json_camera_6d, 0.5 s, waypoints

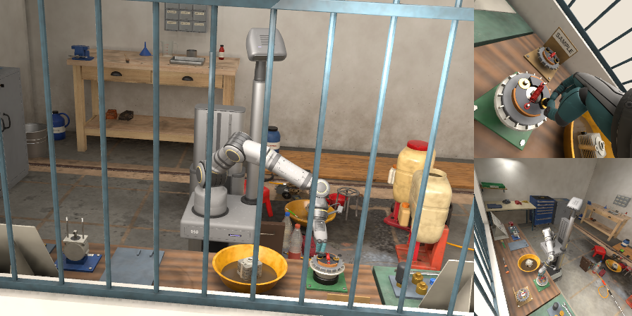R 272 319 1752, -5 94 35, -7 35 -94, 0, tips 15 32 89, 16 44 90, 6 37 55. Base. Camera 1796, 5 -93 -35
{"arm": {"position": [0.272, 0.319, 1.752], "rotation": [0.996, 0.074, -0.050, -0.073, 0.347, -0.935], "gripper": 0.000, "thumb": [0.015, 0.032, 0.089], "index": [0.016, 0.044, 0.090], "middle": [0.006, 0.037, 0.055]}, "base": [0.000, 0.000, 0.000]}

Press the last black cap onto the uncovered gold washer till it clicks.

{"arm": {"position": [0.232, 0.277, 1.713], "rotation": [0.996, 0.074, -0.050, -0.073, 0.347, -0.935], "gripper": 0.013, "thumb": [0.014, 0.021, 0.090], "index": [0.014, 0.057, 0.091], "middle": [0.005, 0.036, 0.062]}, "base": [0.000, 0.000, 0.000]}
